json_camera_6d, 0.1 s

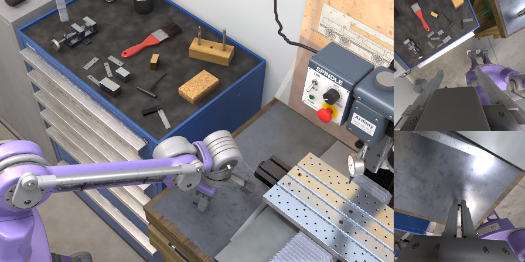R 16 179 1364, -15 57 81, -45 69 -57, 7. L -314 -291 1284, 1 64 77, 35 72 -60, 80. Camera 1182, -1 -64 -77
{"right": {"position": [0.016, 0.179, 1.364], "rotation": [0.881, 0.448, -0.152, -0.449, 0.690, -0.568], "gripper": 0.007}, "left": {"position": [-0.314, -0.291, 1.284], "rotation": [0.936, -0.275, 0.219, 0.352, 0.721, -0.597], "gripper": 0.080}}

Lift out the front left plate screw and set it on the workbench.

{"right": {"position": [0.017, 0.179, 1.364], "rotation": [0.881, 0.448, -0.153, -0.449, 0.690, -0.568], "gripper": 0.000}, "left": {"position": [-0.314, -0.291, 1.284], "rotation": [0.936, -0.275, 0.219, 0.352, 0.721, -0.597], "gripper": 0.080}}
